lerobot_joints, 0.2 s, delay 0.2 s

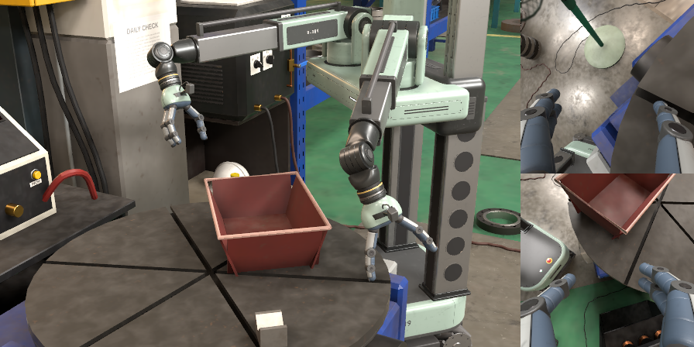R joints -17 88 249 31 -91 -20, 642 139 184, -20 47 -86, 82 56 12, 90, tips 0 -54 145, 12 53 147, -12 53 147. L joints 56 73 153 -28 -70 131, 280 705 37, -32 33 -89, 94 1 -33, 126, tips 0 76 145, 12 -74 147, -12 -74 147. Torso joints 601. Camera 912 1860 739, -25 -90 -36, -96 27 -2
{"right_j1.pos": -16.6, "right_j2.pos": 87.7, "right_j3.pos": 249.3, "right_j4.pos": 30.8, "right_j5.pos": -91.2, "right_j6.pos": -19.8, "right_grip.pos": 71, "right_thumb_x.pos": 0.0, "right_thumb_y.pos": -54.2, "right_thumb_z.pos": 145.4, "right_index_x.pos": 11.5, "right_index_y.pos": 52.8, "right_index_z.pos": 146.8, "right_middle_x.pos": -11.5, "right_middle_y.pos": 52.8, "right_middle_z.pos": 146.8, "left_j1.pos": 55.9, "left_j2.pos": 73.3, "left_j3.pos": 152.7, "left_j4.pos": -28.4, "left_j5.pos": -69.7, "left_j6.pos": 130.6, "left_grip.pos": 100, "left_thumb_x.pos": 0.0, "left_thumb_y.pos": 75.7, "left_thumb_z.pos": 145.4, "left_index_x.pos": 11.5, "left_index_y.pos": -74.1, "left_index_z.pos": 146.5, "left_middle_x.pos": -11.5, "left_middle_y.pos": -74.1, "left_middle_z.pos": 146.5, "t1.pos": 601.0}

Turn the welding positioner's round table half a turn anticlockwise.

{"right_j1.pos": -16.6, "right_j2.pos": 87.8, "right_j3.pos": 249.1, "right_j4.pos": 30.8, "right_j5.pos": -91.3, "right_j6.pos": -19.8, "right_grip.pos": 71, "right_thumb_x.pos": 0.0, "right_thumb_y.pos": -54.4, "right_thumb_z.pos": 145.4, "right_index_x.pos": 11.5, "right_index_y.pos": 53.4, "right_index_z.pos": 146.7, "right_middle_x.pos": -11.5, "right_middle_y.pos": 53.4, "right_middle_z.pos": 146.8, "left_j1.pos": 52.7, "left_j2.pos": 71.4, "left_j3.pos": 90.8, "left_j4.pos": -23.3, "left_j5.pos": -78.6, "left_j6.pos": 132.9, "left_grip.pos": 92, "left_thumb_x.pos": 0.0, "left_thumb_y.pos": 64.2, "left_thumb_z.pos": 149.2, "left_index_x.pos": 11.5, "left_index_y.pos": -74.1, "left_index_z.pos": 146.5, "left_middle_x.pos": -11.5, "left_middle_y.pos": -74.1, "left_middle_z.pos": 146.5, "t1.pos": 600.7}
